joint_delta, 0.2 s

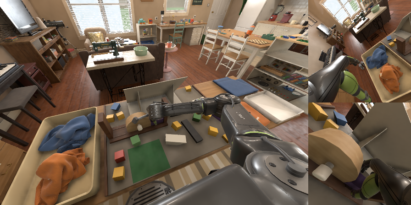R joints 66 41 -87 115 30 -87 74, 469 -157 845, -1 -20 -98, 100 -1 -1, 62, tips 15 8 125, 24 86 126, 6 85 125, -10 41 63, -22 39 58. L joints -13 85 70 120 97 -109 27, 297 415 1195, 0 0 -100, -100 0 0, 96, tips 15 12 123, 23 -106 124, 6 -106 125, -10 -40 66, -21 -39 60. Torso joints 407. Base. Head -20 45. Camera 98 -26 1384, 66 -24 -71, -34 -94 0

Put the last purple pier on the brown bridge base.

R544496527522555444506499i500501500m500501500r500500501l500500501 L500499500500500500499500t500500500i499500500m500500500r500500500l500500500 B500500500
